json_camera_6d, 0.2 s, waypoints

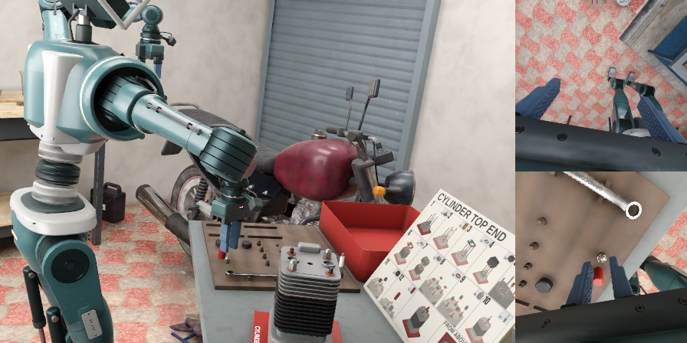R -70 182 1355, -11 96 25, -62 13 -77, 24. L -359 -299 1806, -11 96 26, 56 28 -78, 110. Base. Camera 592, 12 -96 -26
{"right": {"position": [-0.070, 0.182, 1.355], "rotation": [0.778, 0.241, -0.581, -0.619, 0.133, -0.774], "gripper": 0.024}, "left": {"position": [-0.359, -0.299, 1.806], "rotation": [0.819, -0.056, 0.571, 0.562, 0.277, -0.779], "gripper": 0.110}, "base": [0.000, 0.000, 0.000]}

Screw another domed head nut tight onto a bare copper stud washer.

{"right": {"position": [-0.072, 0.193, 1.358], "rotation": [0.785, 0.248, -0.568, -0.609, 0.136, -0.782], "gripper": 0.021}, "left": {"position": [-0.358, -0.299, 1.806], "rotation": [0.819, -0.056, 0.571, 0.562, 0.277, -0.779], "gripper": 0.110}, "base": [0.000, 0.000, 0.000]}
